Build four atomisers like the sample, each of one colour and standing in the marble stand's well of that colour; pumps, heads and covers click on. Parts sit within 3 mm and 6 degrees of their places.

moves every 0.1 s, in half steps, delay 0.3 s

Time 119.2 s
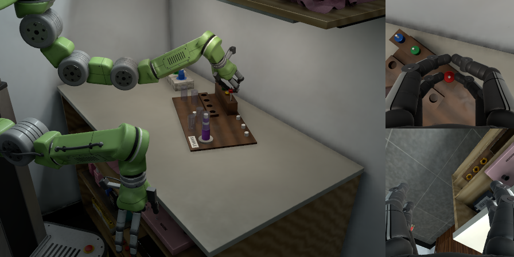C531 R463679429500600500528500596126t518426647i518574647m482574647r482426647e392631455 L537656598541580544574500432001t518510644i518493643m482483646r482516646e438631569

L437482597500492500500
L438484596502492501500i500503499r500485494
L439488594500492503500t500504502i500494503m500506498r500494498
L439488594499492502500t500506502i500491503m500503499r500497499
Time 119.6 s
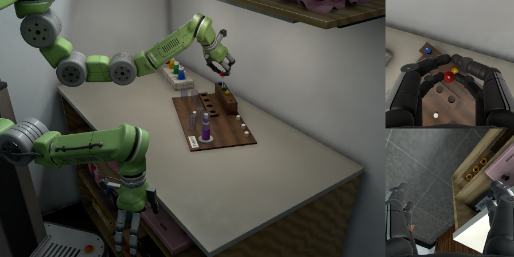C531 R463679429500600500528500596126t518426647i518574647m482574647r482426647e392631455 L527646613539580546576499435000t518509643i518495641m482483646r482515646e434631575

L437488597500492500500t500506502i500492503
L437488597500492500500t500499500i500501500m500509497r500490497
L436490595502492501500t500493498i500510496m500516494r500484494
L436492595502492501500
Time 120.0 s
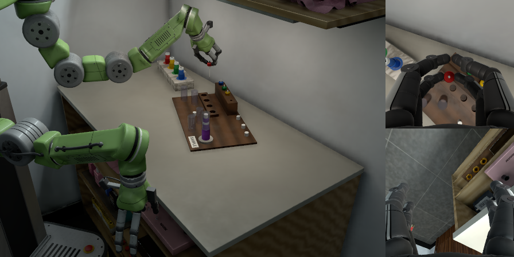C531 R463679429500600500528500596126t518426647i518574647m482574647r482426647e392631455 L515643633536580547580500440004t518511644i518491643m482483646r482516646e429632584

L438492596500492500500
L438492596500492500500t500498499i500503499
L436494595500492500500t500504501i500494502m500506498r500494498
L436494595503492500500t500506502i500492503m500503499r500497499
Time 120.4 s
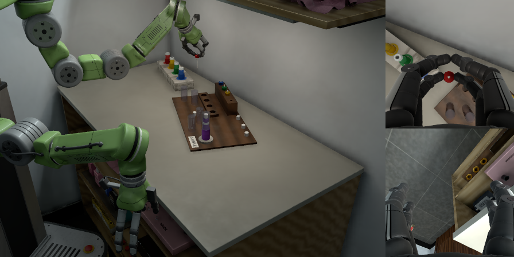C531 R463679429500600500528500596126t518426647i518574647m482574647r482426647e392631455 L502642653534580550583500444000t518508643i518495642m482483646r482515646e423633593

L438494596503492500500t500504501i500495502m500506498r500494498
L436496595500492500500t500497499i500504499m500513496r500487496
L436500595500492500500t500493497i500509496m500516494r500484494
L436500595500492500500
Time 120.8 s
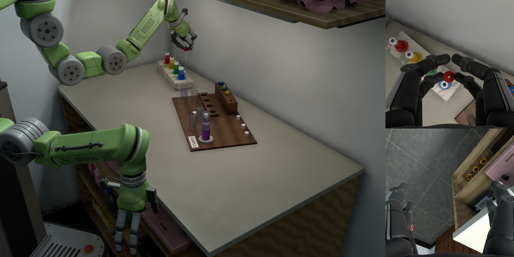C531 R463679429500600500528500596126t518426647i518574647m482574647r482426647e392631455 L490641673531580551586500448004t518511644i518491643m482483646r482516646e419632602

L436502595503492500500t500497499
L436506595503492500500t500501501i500499501m500511496r500489496
L446512582500492500500t500506503i500492504m500503499r500497499
L458516561500494500500t500506502i500492503
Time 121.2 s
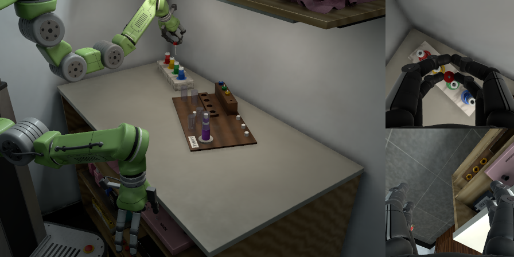C531 R463679429500600500528500596126t518426647i518574647m482574647r482426647e392631455 L477641693528580553588500453000t518508643i518495642m482483646r482515646e414630612

L474514536t500501500i500499500m500509497r500491496
L488508513t500494497i500509496m500516494r500484494
Lt500493497r500484494
hold
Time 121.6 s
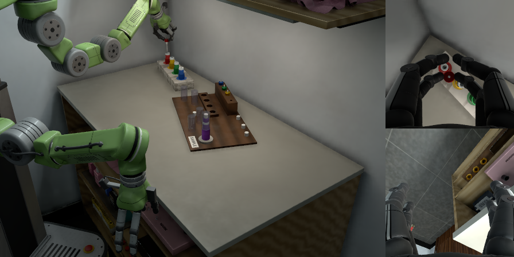C531 R463679429500600500528500596126t518426647i518574647m482574647r482426647e392631455 L467643710525580554591500458007t518513645i518490645m482483646r482516646e411628620

Lr500485494
Lt500505502i500493502m500505498r500495498
L501498506t500506502i500491503m500503499r500497499
L506498519t500505502i500492503
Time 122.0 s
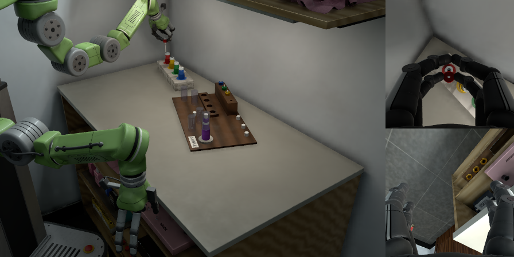C531 R463679429500600500528500596126t518426647i518574647m482574647r482426647e392631455 L465645712525580554591500458000t518508643i518495642m482483646r482515646e410628621

L510500524t500499500i500501500m500510497r500491497
L505502516t500493497i500510496m500516494r500484494
L502508504t500493497m500516494
L498514499
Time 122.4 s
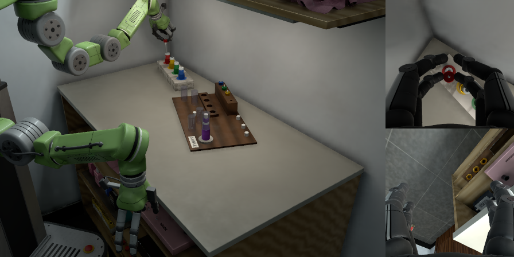C531 R463679429500600500528500596126t518426647i518574647m482574647r482426647e392631455 L466645714525580554591500458010t518514645i518488645m482482646r482516646e411626623

L498524499r500485494
L498534499t500504502i500494502m500506498r500494498
L498542499t500506503i500492503m500503499r500497499
L497546498
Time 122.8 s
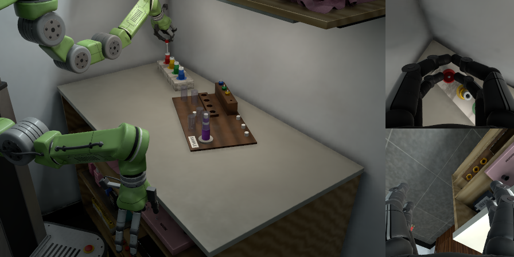C531 R463679429500600500528500596126t518426647i518574647m482574647r482426647e392631455 L467647716525580554591500458000t518508643i518495642m482483646r482515646e411626623

L497540498t500499500i500501500m500510497r500491497
L497526498t500493497i500510496m500516494r500484494
L498514499m500516494
hold
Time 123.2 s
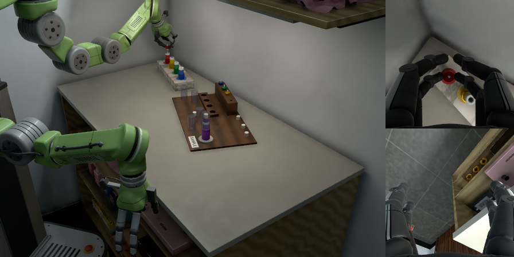C531 R463679429500600500528500596126t518426647i518574647m482574647r482426647e392631455 L467655716525580554591500458009t518513645i518489644m482482646r482516646e410631622

Li500503499r500485494
Lt500504501i500494502m500506498r500494498
Lt500506502i500491503m500503499r500497499
Lt500506502i500491503r500498499
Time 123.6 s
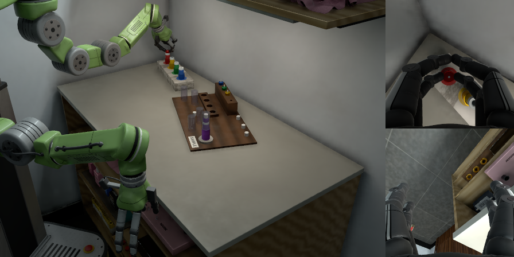C531 R463679429500600500528500596126t518426647i518574647m482574647r482426647e392631455 L467660716525580555591500458000t518508643i518495642m482483646r482515646e410633621

Lt500507502i500491503m500499500r500502500
Lt500509501i500490502m500495500r500506500
Lt500508501i500490501m500494500r500507500
Li500493501
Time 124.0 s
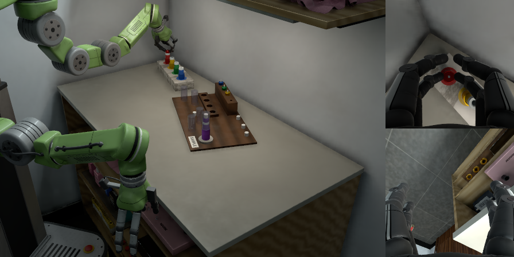C531 R463679429500600500528500596126t518426647i518574647m482574647r482426647e392631455 L467659716525580555591500458011t518514645i518487645m482483646r482516646e410633621

hold
hold
hold
L495482496
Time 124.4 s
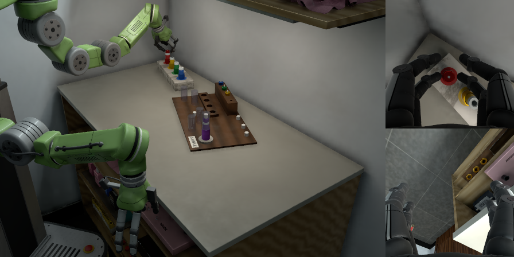C531 R463679429500600500528500596126t518426647i518574647m482574647r482426647e392631455 L467660716525580554591500458029t518523646i518478646m482477646r482522646e410633621

L494468495
L495472496
L497488498
hold
hold
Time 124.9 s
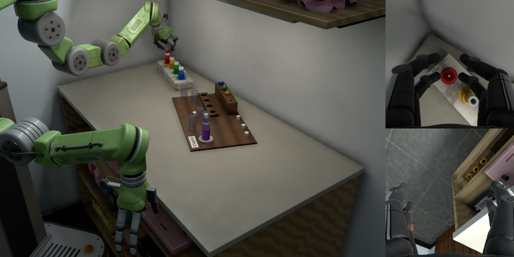C531 R463679429500600500528500596126t518426647i518574647m482574647r482426647e392631455 L467657716525580555591500458030t518523646i518477647m482476646r482523646e410632621

Lm500509500r500491500
Lm500513501r500487500
Lm500512500r500488500
Lm500508500
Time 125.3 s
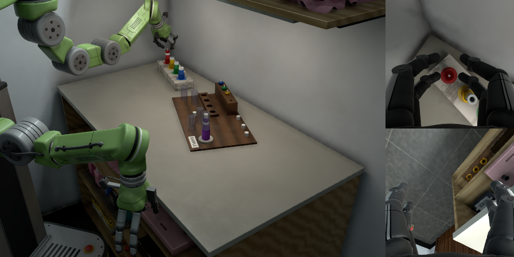C531 R463679429500600500528500596126t518426647i518574647m482574647r482426647e392631455 L467656716525580554591500458030t518523646i518477647m482477646r482523646e410631621

hold
hold
Lr500499500
hold
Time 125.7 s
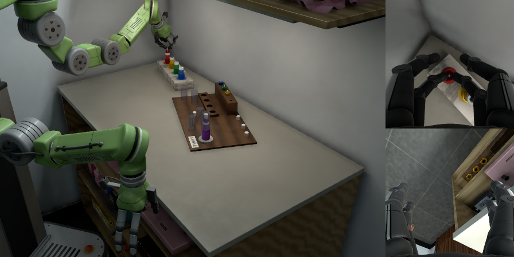C531 R463679429500600500528500596126t518426647i518574647m482574647r482426647e392631455 L467656716525580555591500458030t518523646i518477647m482490647r482510646e410631621

hold
L498504499
L498512499
L498520499
L497524498
L497532498
L498538499m500499501r500500501
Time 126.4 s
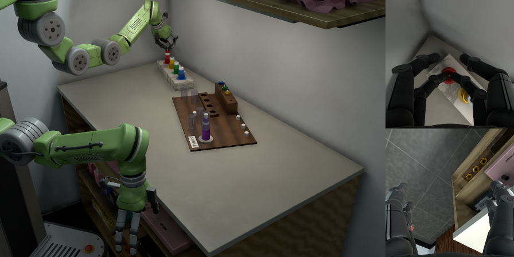C531 R463679429500600500528500596126t518426647i518574647m482574647r482426647e392631455 L467656716525580555591500458030t518523646i518477647m482491647r482510646e410632621

hold
L500538500r500500502
Lm500499502
hold
